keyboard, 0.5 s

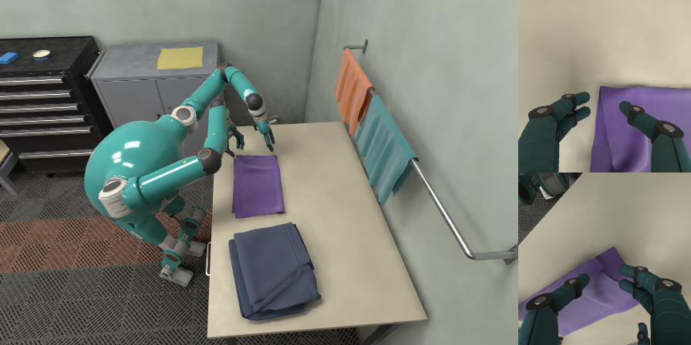R -110 936 994, 27 96 -10, 50 -5 86, 41, tips 0 -30 146, 12 29 146, -12 28 146. L 53 925 1017, 32 94 -12, 3 -14 -99, 40, tips 0 29 145, 12 -29 147, -12 -28 146. Base. Camera 1802, 0 74 67, 100 0 0

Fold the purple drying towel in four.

R> d1 f7 s7 i5 e18 j4
